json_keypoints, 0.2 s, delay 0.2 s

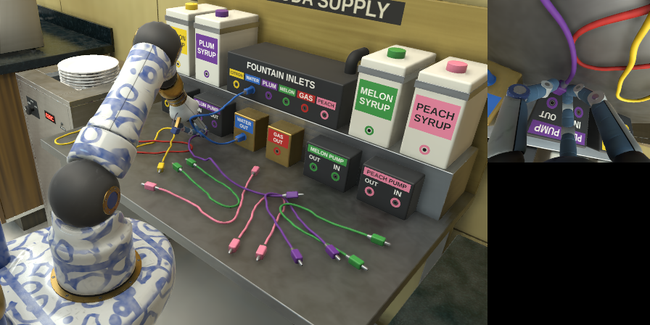R 633 357 41, 51 4 -86, 0 100 5, 8, tips 0 -26 146, 2 2 146, -7 2 149. Base. Camera -226 -591 648, 66 57 -49, 67 -74 4
{"arm": {"points": [571.5, 352.5, 144.3, 633.0, 343.4, 40.8, 633.0, 371.0, 42.0], "thumb": [0.0, -25.7, 145.6], "index": [2.3, 1.7, 146.1], "middle": [-6.8, 1.7, 148.7]}, "base": [0.0, 0.0, 0.000]}

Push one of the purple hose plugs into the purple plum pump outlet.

{"arm": {"points": [574.2, 353.1, 146.9, 637.1, 331.8, 43.5, 636.9, 384.0, 45.9], "thumb": [0.0, 1.8, 131.4], "index": [-30.0, -16.9, 113.7], "middle": [32.2, -18.5, 111.5]}}
